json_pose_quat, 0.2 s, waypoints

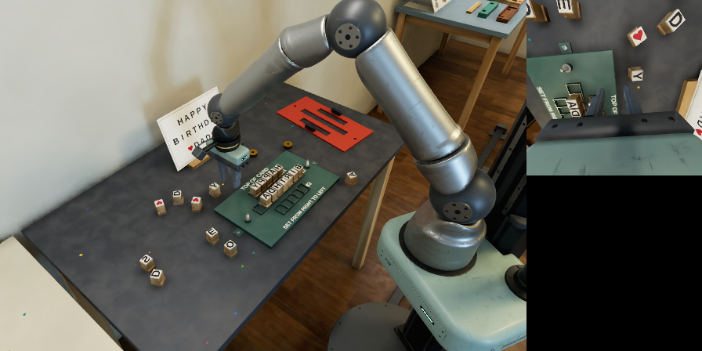R 402 -388 61, -1 0 -100, 50 -87 -1, 34. Base. Camera 594 367 786, -26 -69 -68, -93 36 0
{"arm": {"position": [0.402, -0.388, 0.061], "rotation": [0.001, -0.966, -0.258, 0.006], "gripper": 0.034}, "base": [0.000, 0.000, 0.000]}

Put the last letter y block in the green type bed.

{"arm": {"position": [0.434, -0.416, 0.050], "rotation": [0.002, -0.965, -0.262, -0.001]}}
